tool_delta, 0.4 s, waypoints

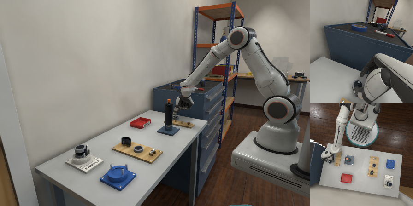R 162 444 1293, -36 91 19, 50 1 87, 24, tips 21 34 177, 21 97 178, 9 62 105, -14 57 94, -31 56 85. Base. Camera 1282, 0 28 96, 100 1 0

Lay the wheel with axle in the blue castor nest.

R496500514500501500500t500500499i500501500m500500501r500500501l501500500 B500500500
